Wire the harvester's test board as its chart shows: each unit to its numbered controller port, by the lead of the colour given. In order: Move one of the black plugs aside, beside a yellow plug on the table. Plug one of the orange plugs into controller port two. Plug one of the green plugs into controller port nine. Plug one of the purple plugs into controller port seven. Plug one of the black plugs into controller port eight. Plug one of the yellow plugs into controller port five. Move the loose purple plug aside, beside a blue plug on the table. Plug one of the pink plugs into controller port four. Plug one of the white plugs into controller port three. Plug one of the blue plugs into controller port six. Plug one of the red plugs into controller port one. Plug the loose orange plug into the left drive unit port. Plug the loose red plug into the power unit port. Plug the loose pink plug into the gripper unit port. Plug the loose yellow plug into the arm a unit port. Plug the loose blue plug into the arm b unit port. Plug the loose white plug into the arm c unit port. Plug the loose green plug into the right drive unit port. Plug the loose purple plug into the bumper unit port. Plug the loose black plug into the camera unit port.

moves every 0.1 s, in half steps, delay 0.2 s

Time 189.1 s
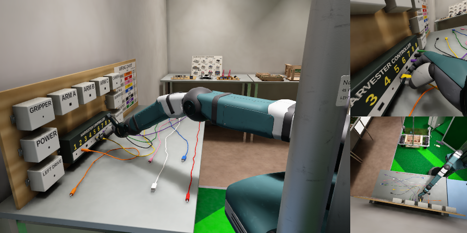C518 R413606500416554502503500600003t517534624i516559625m506545563e516545414

hold
R494500498
R498498499t502512496i502488496
R498498499t500504499i500496499
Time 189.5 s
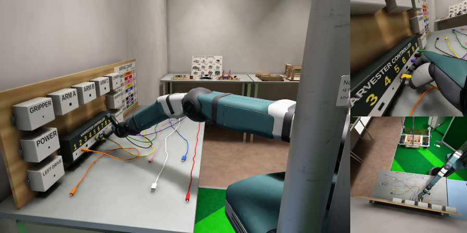C518 R412606500416554502503500600003t517534624i516559625m506545563e516546414

R500500500t500499500i500501500
Rt500497500i500503500
R498500499t500496500i500504500
hold
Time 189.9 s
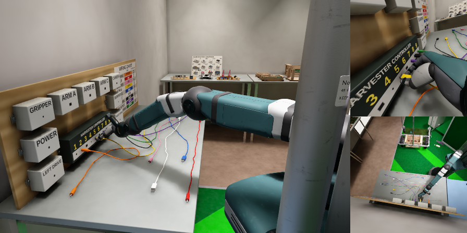C518 R413606500416554502503500600005t517533625i516560625m506545563e516545414

hold
Rt499499500m500499505
R503500500m500499504
R513502498500502506500m500499508
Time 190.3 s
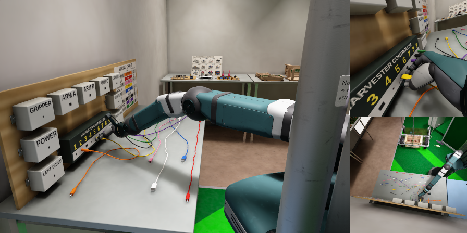C518 R412606499416554502503500600010t517529625i516564625m506545563e516545414

R525504495501506511500t499500500
R531504495500506516500t499500500
R528504495501506514500m500501503
R517502496501504508500m500500502
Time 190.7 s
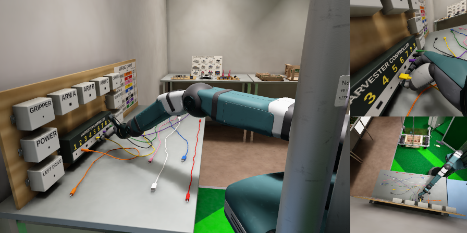C518 R415606499414550504505500600010t516529625i516564626m506543570e517541414

Rm500500502
Rm500500502
Rt499506500i500495500
R500500500
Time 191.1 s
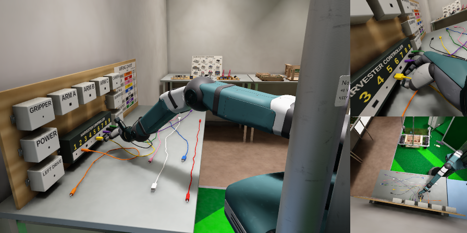C518 R419607499411544507507500600010t516529625i516564626m506543573e518538415

Ri500495500
Rt500505500i500494500
Rt500505500i500495500
Rt500505500i501494500
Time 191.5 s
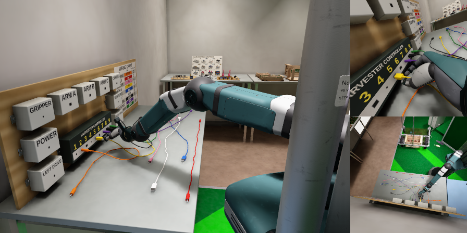C518 R419607499411545507507500600002t515534625i516559626m506543574e518538415

Rt500505500i501494500
Rt501505498i501494498
Rt501513496i502486495m500500497
Rt502520493i503481493
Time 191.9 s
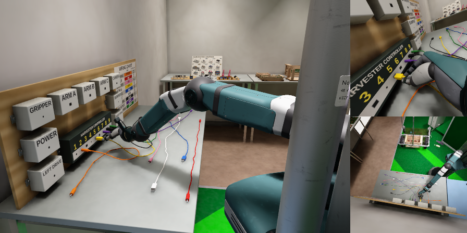C518 R419607499411545507507500600000t515537625i516556627m506543574e518538415

Rt502522493i503482493m500500497
R496500499i503482493m500500497
R490500499t502522493m500500497
R484500500500498500500t502523492i501482492m500500497
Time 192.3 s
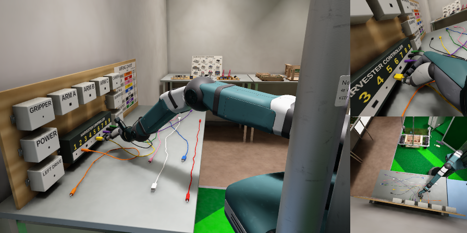C518 R419607499411545507508500600000t514537626i519551626m506544571e518538415

R479502497
R472504489500496500500m500500497
R469506484
R470506482500496500500
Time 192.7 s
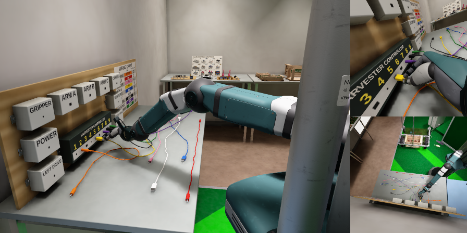C518 R418606499411545506507500600000t510538625i517552626m506544567e518540415

R478506483t506522493m500500497
R476510488
R478512492
R477510496m500501499
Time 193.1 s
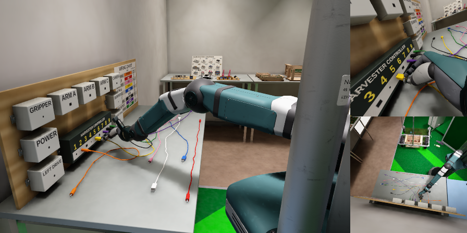C518 R417606498410544506506500600000t510540625i516554626m506544565e517539414

R479508497
R478504494
R477502493
R477506493500498500500
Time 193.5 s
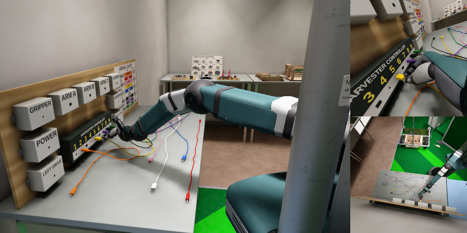C518 R417606498411544506507500600000t510540625i516554626m506544563e517540414

R480508496
hold
hold
hold
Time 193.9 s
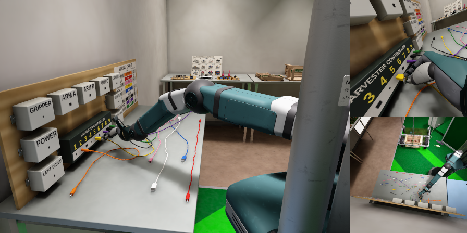C518 R417606498411544506507500600000t510540625i516554626m506545563e517540415

R491506498500500500500
R501504498
R506504500
R504504498500500500500
R504504498
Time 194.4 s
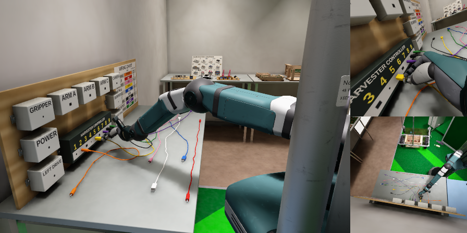C518 R417606498411544506507500600000t511540625i516554626m506545563e517539415

R503504500
hold
hold
R503502500t505520493
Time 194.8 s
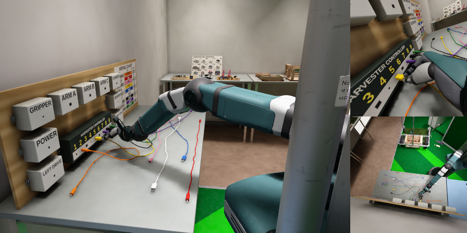C518 R417606499410544507507500600000t511540625i516553626m506545563e518539415

R501498498500500500500t505513495i502487495m500500502
R500498497t504500498i500501498m500499507
Rt504490499i499510499m500499508
R508496497t504490499i499513499m500500506
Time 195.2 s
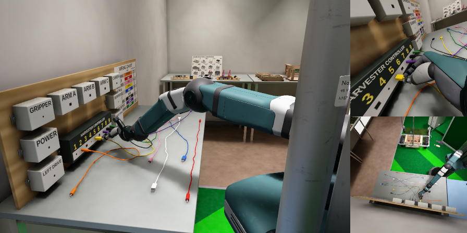C518 R418606499410544507507500600000t511540625i516553626m506545563e518539415

R518492497t501490500i498513500m500501504
R531482498501502498500t500496500i499505501m500500502
R542474494504502495500t500506500i500498500m500499503
R546466492509498487500t500506500i500496500
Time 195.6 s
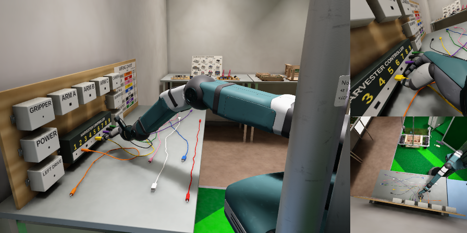C518 R420605499410544507508500600009t515530624i515564625m506544571e518536415

R543464493515492476500t500506500i501495500
R528466495519490472500t500504500i501496500
R518472497521488470500t500504500i501496500
R512476495521486470500t500504500i500496500
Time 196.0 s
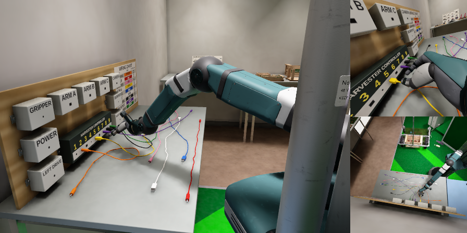C518 R429599497415552509506492600003t515535624i515562625m506543574e522523414

R511476491521486470500t500504500i500496500
R510478485518484470500t500504500i500496500
R510482479518484470500t500504500i501495500
R512484468519482472500
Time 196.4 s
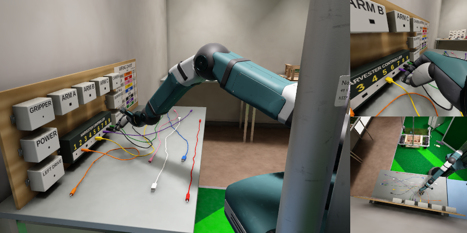C518 R433594496427567510492477597000t515539624i516558625m506543574e525515412

R514488456518480473500i501495500
R514492441517480475500t500504499i500496499
R515496428517478475500t500511496i501490496m500500498
R514496422517476475500t500506498i500495498m500500497
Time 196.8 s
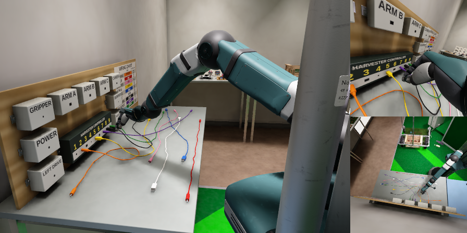C518 R436591490441580512474467591000t515541625i517554626m506543574e527507409

R514498417518476476500t500503499i500499499m500500497
R514500417517476478500t500502499
R514500417517476478500i500501500m500500501
R514498420517474478500
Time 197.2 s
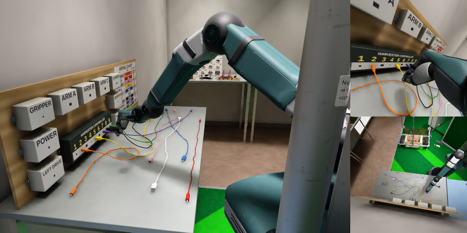C518 R440590474454588515453462580000t515540625i517551625m506543572e529497401

R513498418517474478500m500500502
R514500420517474478500
R514500420517474480500m500500501
R513500421517474480500
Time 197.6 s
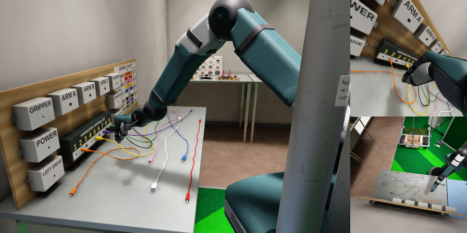C518 R444590457466592519433462564000t515539625i517551625m506543573e531489393

R513500421517472480500t500503499
R514500422517472480500
R514500425517472483500
R513502424517472483500
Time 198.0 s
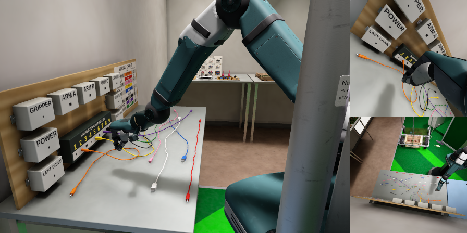C518 R448590441475593526417466544000t515539625i517551625m506543573e534483386

R513502424517472483500i500501500
R514500425517470483500
R516500427517470486500
R516500427517470486500
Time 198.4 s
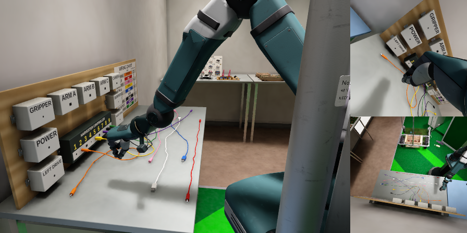C518 R452591425481592534406473521000t515539625i517550625m506543573e536479379

R515502428517470486500
R515502428516470488500
R513500430518470489500
R515500434518470489500
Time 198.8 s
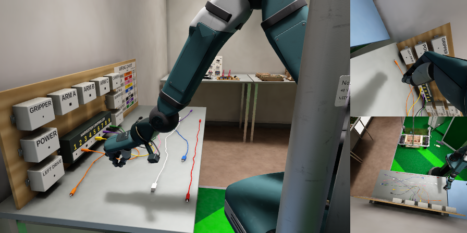C518 R455591410482588543402482496000t515539625i517550625m506543573e540475372

R513502442513474491500
R507502464508484494500
R502500486i500502500
hold
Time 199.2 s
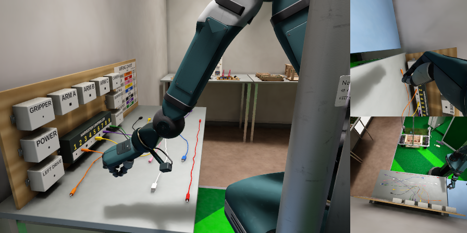C518 R458591397479584550404492473000t515539625i517550625m506543573e542473367

hold
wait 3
Rt500501499i500505501
Rt500490502i499513503
R500500500t499473503i498534503
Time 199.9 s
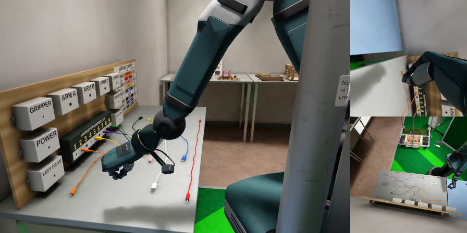C518 R459591395478584550405493471000t515539625i517551625m506543573e543473366

Rt500459501i498546500
Rt501463498i499542496m500500501
Rt501472495
Rt500484496i500513496
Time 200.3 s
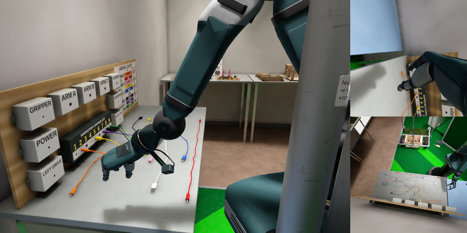C518 R459591395478584550405493471041t514509628i515586628m506543574e543473366

Rt500491497
Rt500496499
Ri500503499
B501500497
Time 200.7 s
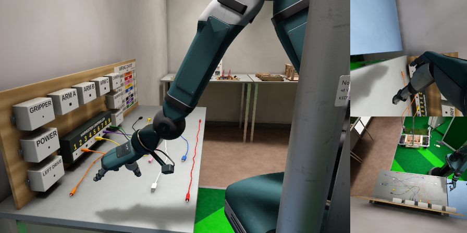C518 R459591395478584550405493471070t515488623i515602625m506543574e543473366

Rt500501500 B502500487
B504500472
R500500503 B506500457
B509500445
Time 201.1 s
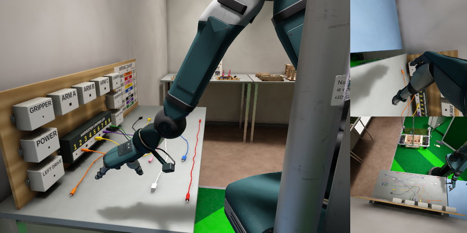C518 R460591399480584551404493473071t515488623i515604624m506543574e543473367

R502500501 B510499435
R502500501 B511499430
B510499429
B510499432
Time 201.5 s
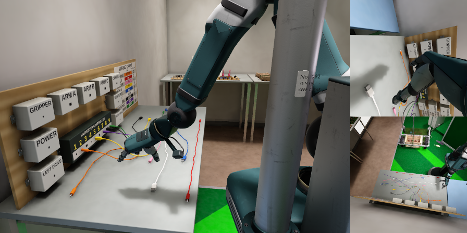C518 R474591427491584554400493493071t515488623i515604624m506543574e549473380

B509499438
B508500448
B506500460
B504500474
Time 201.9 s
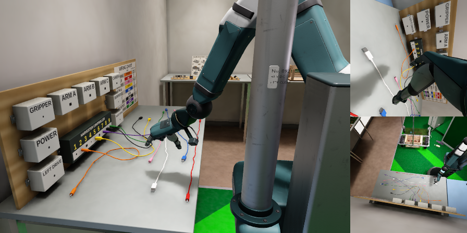C518 R489591447500584555401493510071t515488623i515604624m506543574e555473387

hold
R498498499 B503500499
B507500501
B513500501
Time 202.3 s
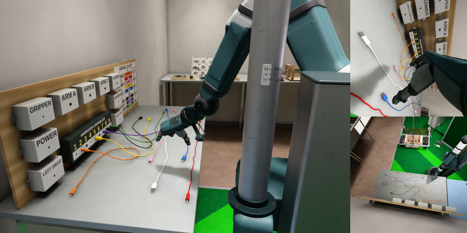C518 R496591454503584555402493516071t515488623i515604624m506543574e558473391

R502502501 B518500502
B523500504
B528500504
B533500505
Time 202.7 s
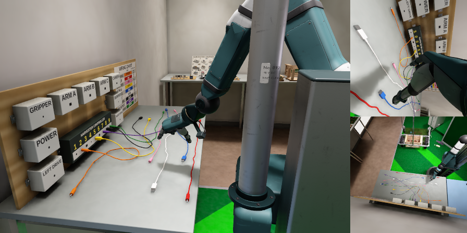C518 R497591460503584555402493516071t515488623i515604624m506543574e560473396

B537500505
B541500505
B546500505
B550500505
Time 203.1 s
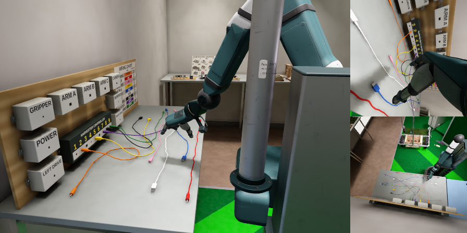C518 R500591473502584555401493515071t515488623i515604624m506543574e563473409

B554500505
B557501506
B561501506
B564501504
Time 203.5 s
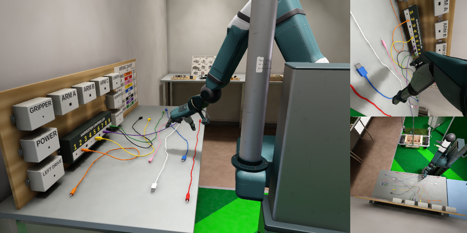C518 R504591493502584555401493514071t515488623i515604624m506543574e567473429

B566500504
B569500505
B571501507
B573501507
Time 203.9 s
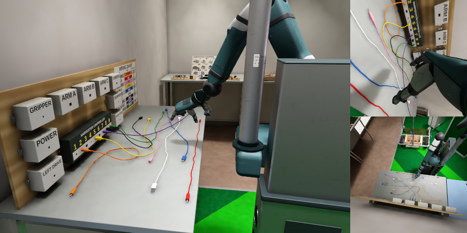C518 R508591519501584555401493512071t515488623i515604624m506543574e573473455

B573501505
B574500505
B575500505
B576501506
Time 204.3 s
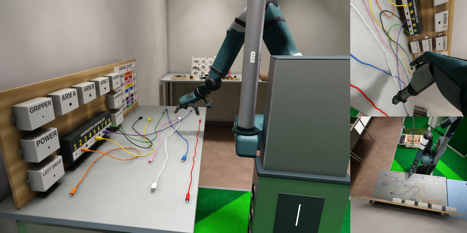C518 R513591548500584555401493510071t515488623i515604624m506543574e578473485

B576501507
B575501505
B573500505
B573500505
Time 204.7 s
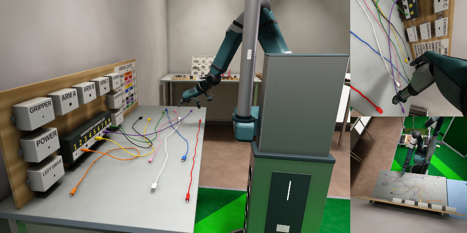C518 R517591579499584555401493508071t515488623i515604624m506543574e584473517

B572501506
B570501507
B567500505
B565500504
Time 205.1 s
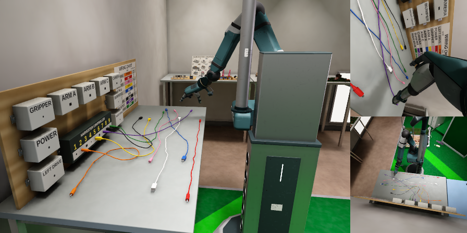C518 R520591608498584555400493506071t515488623i515604624m506543574e589473547

B563500505
B559500505
B555500505
B552501505
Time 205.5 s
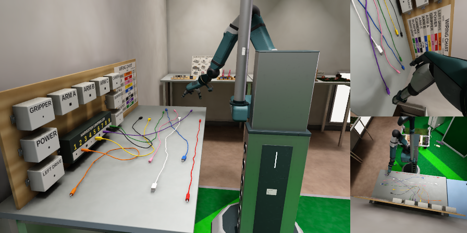C518 R524591634497584555400493505071t515488623i515604624m506543574e593473575

B549501505
B544500503
B540500501
B535500502
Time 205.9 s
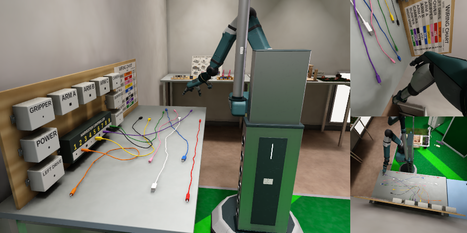C518 R525591654496584555400493503071t515488623i515604624m506543574e595473597

B530500503
B526500503
B521500502
B515500501
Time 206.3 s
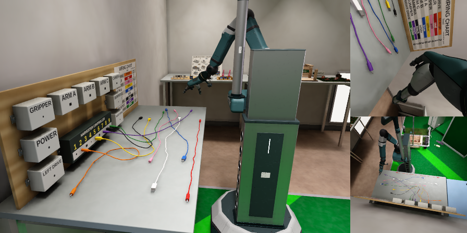C518 R527591668496584555400493503071t515488623i515604624m506543574e597473612

B510500501
B506500501
hold
hold
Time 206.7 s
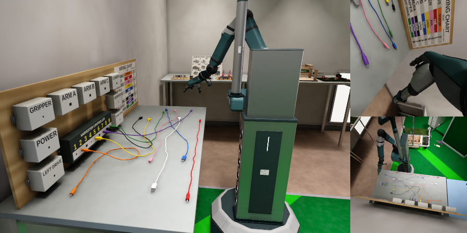C518 R527591673495584555400493502071t515488623i515604624m506543574e598473619

hold
hold
hold
hold
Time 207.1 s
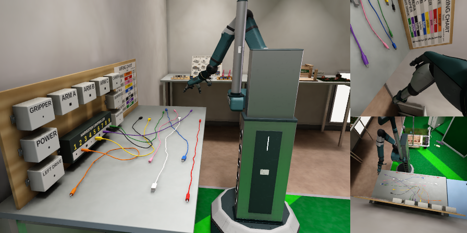C518 R527591674495584555400493502071t515488623i515604624m506543574e598473620

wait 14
R501504496t500510502i500494501
R502510491500498500500t501517500i500487501
R502514489t500517497i500487501
R501514487500498500500t500513492i500492499
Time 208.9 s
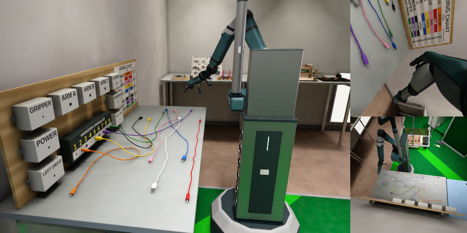C518 R527591673495584554400493502068t515490623i515603625m506543574e598473620

R500518484500498500500t501512485i500492490
R500520484500496500500t501509486i500489483
R500522482t501511490i501490483
R501524480500496500500t501510495i501491490
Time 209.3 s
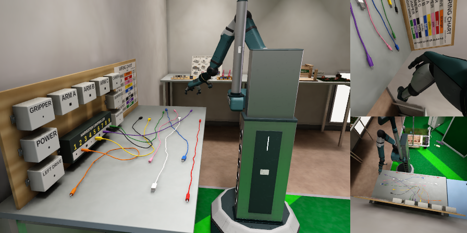C518 R527594671494584554400493500040t515510616i515588624m506543574e596474621

R503526479500496500500i501490497
R501526477500496500500i500495500
R503528476500496500500t500501500i501495500
R503528476500496500500
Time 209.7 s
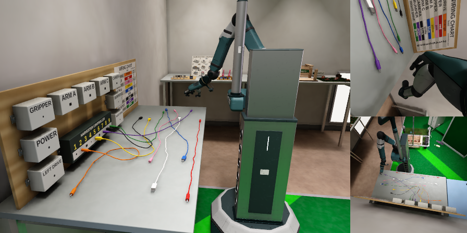C518 R528600666493584554400493497020t517523606i517572608m506543574e591477622

R501528477500496500500
R501528477500496500500t500498500
R500528479500496500500t500502499i500496498m500500499
R499528483500496500500t500499500i500499500m500501500
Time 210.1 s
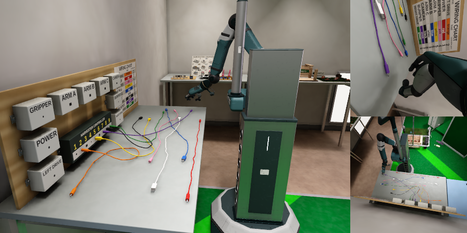C518 R528606662491584554400493494018t517523606i517569608m506543574e587479623

R499526489t500504499i501496498m500500498
R498524496t500501500i500500501m500501500
R497524497t500504499i500497499m500500498
R496522499t500501501i499502501m500500501
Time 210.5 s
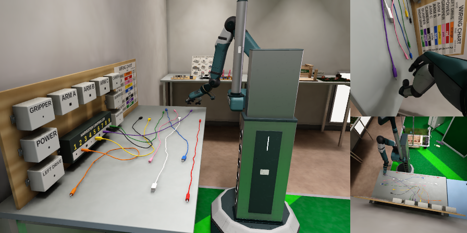C518 R528612658490584554401493492016t517524606i517567607m506544574e582482624

R497518500t500500501
R500514500
R500508500
hold
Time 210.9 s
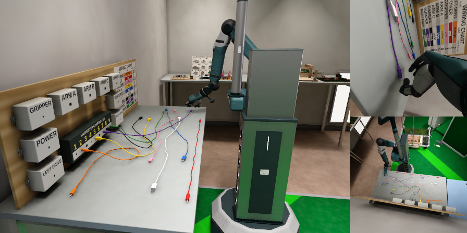C518 R527616658490584554401493492014t517526606i517567607m506543574e578486626

hold
hold
R492518501500498500500
R484534500
R486534501
